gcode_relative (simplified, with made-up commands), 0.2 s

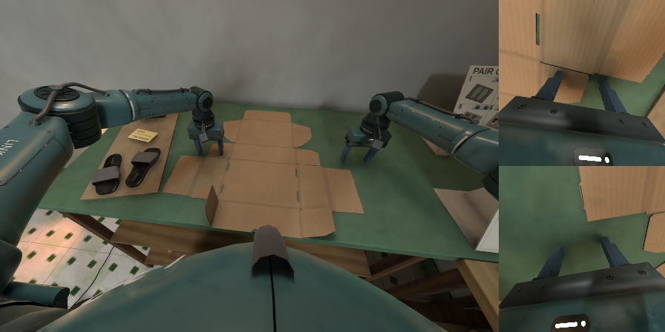R 590 -326 25, 0 -3 -100, 0 100 -3, 70. L 590 195 15, 0 1 -100, 0 100 1, 70. Base. Head 5 48. Camera 106 6 487, 67 6 -74, 9 -100 0

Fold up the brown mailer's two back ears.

T1 G91 G1 X1.3 Y28.5 Z1.0 A-0.1 B0.0 C-0.6 S69.9
T2 G91 G1 X0.0 Y0.0 Z0.0 A0.0 B0.0 C0.0 S70.2
